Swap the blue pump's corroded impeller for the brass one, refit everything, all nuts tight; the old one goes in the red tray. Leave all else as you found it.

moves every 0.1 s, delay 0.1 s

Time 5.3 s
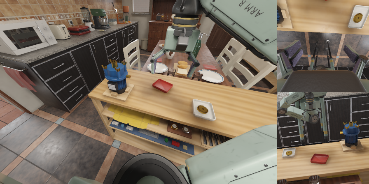C543 R529544328500600500596500471120e576527264 E516543

hold
R500497500
R500490500e500491500
R500482500e500482500
R500478500e500478500
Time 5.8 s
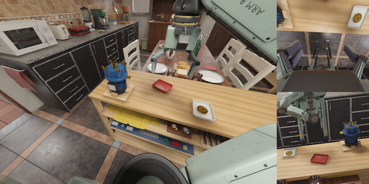C543 R529544328500600500596500471120e575528264 E516543

R500480500e500480500
R500485500e501483500
hold
R500499500
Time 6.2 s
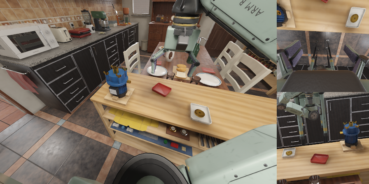C543 R529545328500600500596500471120e576527264 E516543

hold
hold
hold
B501501500
B507507497
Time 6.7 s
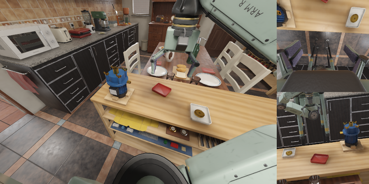C543 R529544328500600500596500471120e576527264 E516543

B517516494
B526524491
B530528489
B529527489
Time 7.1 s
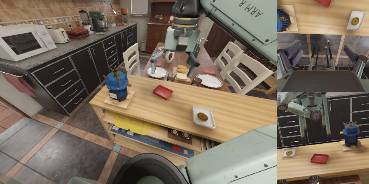C543 R529545328500600501596500471120e576527264 E516543

B521520492
B510510496
hold
hold
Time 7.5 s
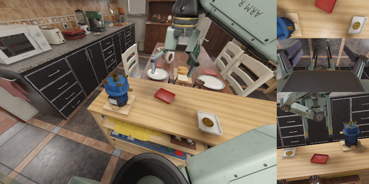C543 R529545328500600500596500471120e576527264 E516543

hold
hold
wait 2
E495502
E479507
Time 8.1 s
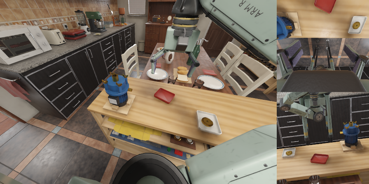C543 R529544328500600500596500471120e576527264 E516543

E459513
E451516
E463512
hold
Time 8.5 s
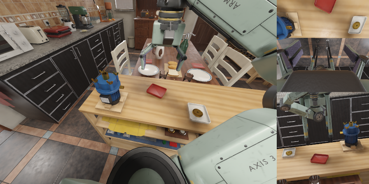C546 R516544332500600500599500483120e571526274 E509545

hold
hold
hold
hold
hold
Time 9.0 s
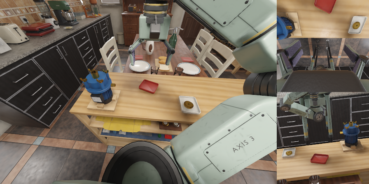C547 R509543333500600500599500490120e567526280 E505547

R483503504500501500500
R465506508500503500500
R450508512500505500500
R442509514500505500500e469496541
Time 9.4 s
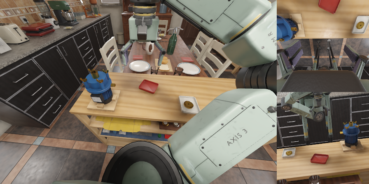C547 R497545336500600500599500486120e561522286 E505547

R436510515500505500500e463505553
R437511516500505501500e460504547
R438510515501506501500e457505543
R438509514501506501500e454505539
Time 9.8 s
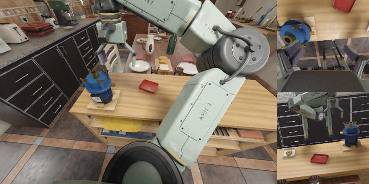C547 R470549343501600500598499478120e545523306 E505547

R437510515501505501500e450510539
R443510514501505500500e452507530
R454508511501504501500e461503519
R466506508501503501500e472499510
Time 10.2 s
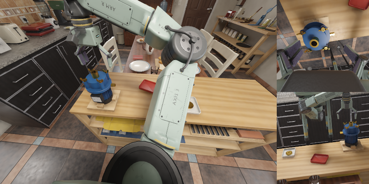C547 R446553348501600500596499471120e525525319 E505547

R482503505
hold
R500500501
hold
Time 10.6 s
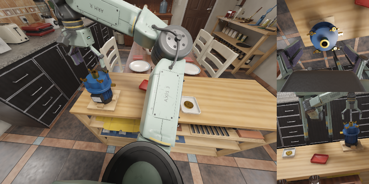C547 R442554350500600500595500470120e520525321 E505547

hold
R497499497500511500487e498500500
R495498494500521500474e496503503
R494497493500525500500e496500501
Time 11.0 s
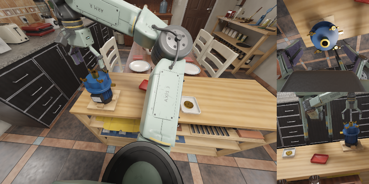C547 R441554349500600500590500456113e520525321 E505547

R494497493500525500468e496498500
R493497493500525500500e496496498
R493498493500525500472e496497499
R493498493500526500500e496500501
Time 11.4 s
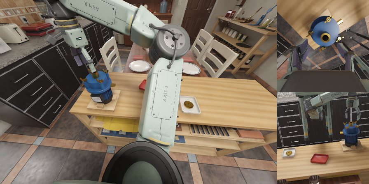C547 R438553346500600500568500427078e518524321 E505547

R493497492500526500478e495504504
R494497492500525500500e495501502
R494498493500525500481e496499500
R494499493500526500500e496500501
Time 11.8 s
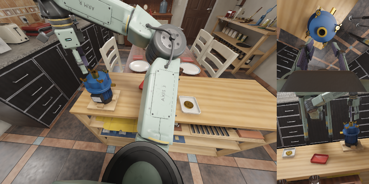C547 R435552343500600500536500407053e516524321 E505547

R493500493500525500477e495504504
R493502493500525500500e496502502
R494506493500524500489e498498499
R496510494500518500500e500504502
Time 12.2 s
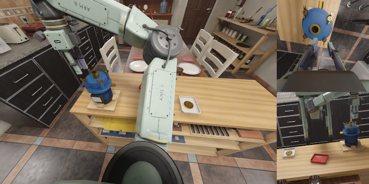C547 R433552340500600500504500400028e514525322 E505547

R497513497500511500500e500513508
R498510499499505500500e500512507
Re500505503
hold
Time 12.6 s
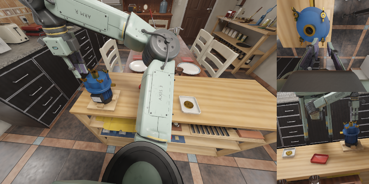C547 R431556339500600500489500401026e514528324 E505547

hold
R500508500
R501515500501500501500
R501518500
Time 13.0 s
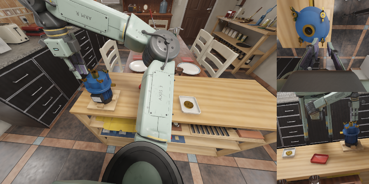C547 R431558339500600500490500401026e514529324 E505547

R500515500500501500500
R499511500
R500508500
hold
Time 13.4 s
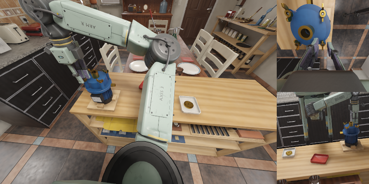C547 R431565339500600500489500401026e516532326 E505547

hold
R500500500500500500474
hold
hold
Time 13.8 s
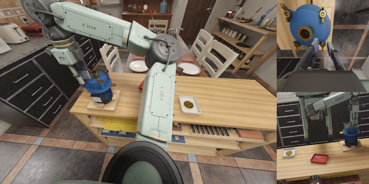C547 R432565339500600500489500401023e516532326 E505547

hold
hold
hold
hold
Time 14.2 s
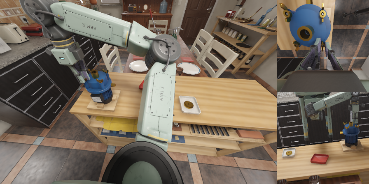C547 R432565339500600500489500401012e516532326 E505547

hold
hold
hold
R500500501500477500500
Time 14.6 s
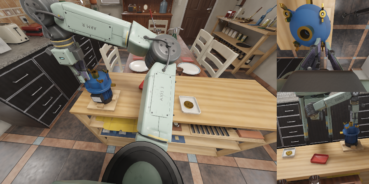C547 R432565339500600500489500401011e516532326 E505547

R500499501500453500500
R500499501500443500500
R500499500500443501500e497509505
R500499500500444501500
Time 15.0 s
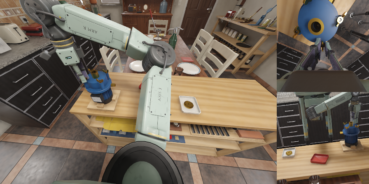C547 R432565339500600500558500419011e515538329 E505547

R500499500500443500500e499501501
R500499500500442500500e499499500
R500500500500447500525e501495498
R500500500500465500500
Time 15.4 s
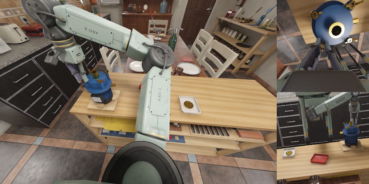C547 R432565339500600500599500487013e515538329 E505547

hold
R500500500
hold
hold
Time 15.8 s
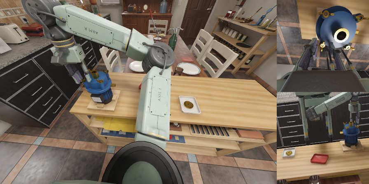C547 R432565339500600500600500498036e515538329 E505547

R498500502
R492498512
R485496520
R479497515
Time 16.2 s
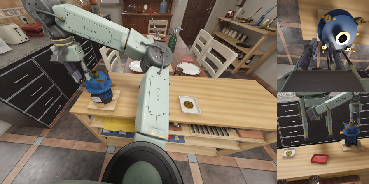C547 R429564342500600500600500497036e513538330 E505547

R476499504
R479499492
R486500483
R494500477
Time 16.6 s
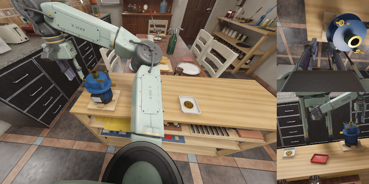C547 R421564342500600500600500497037e503537330 E505547

R500500476
R510500481
R519500488499500500500
R524500497
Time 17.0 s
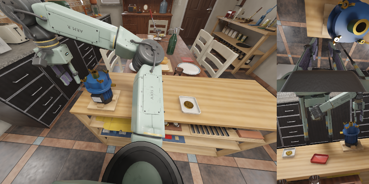C547 R424564334499600500600501498036e508536330 E505547

R523500505
R517500514
R508500521
R499500524
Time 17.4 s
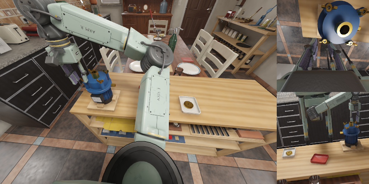C547 R431564338499600499600501498036e513538330 E505547

R492500523
R484500515
R478500506
R478500495
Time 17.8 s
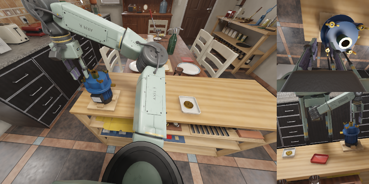C547 R426564345500600499600500498037e509538330 E505547

R481500486
R490500480
R497500477
R506500479
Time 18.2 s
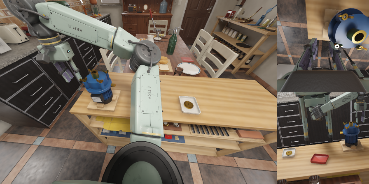C547 R420564338500600500600500498037e503537330 E505547

R515500484
R522500492
R524500500
R519500510
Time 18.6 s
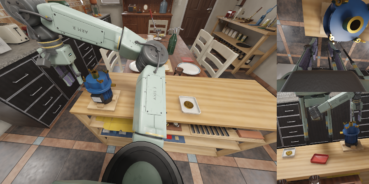C547 R427564334499600500600501498036e511537330 E505547

R512500519
R503500524
R498500525
R489500518
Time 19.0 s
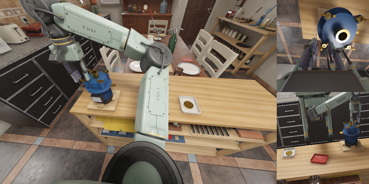C547 R430564342500600499600500498037e512539330 E505547

R480500509
R476500499
R477500492
R485500484
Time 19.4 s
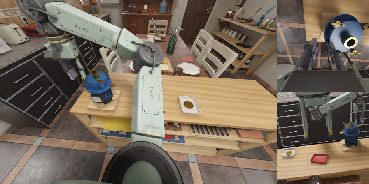C547 R423564344500600499600500498037e506538331 E505547

R495500479
R503500477
R509499479
R517500487e519497497
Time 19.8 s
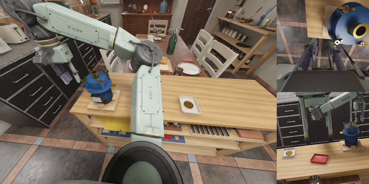C547 R422564334500600500600500498036e505537330 E505547

R523500496
R522500507
R517500516
R508500522
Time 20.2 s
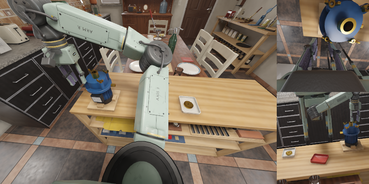C547 R430564336499600500600501498036e513538329 E505547

R501500523
R492500520
R483501514
R477500506
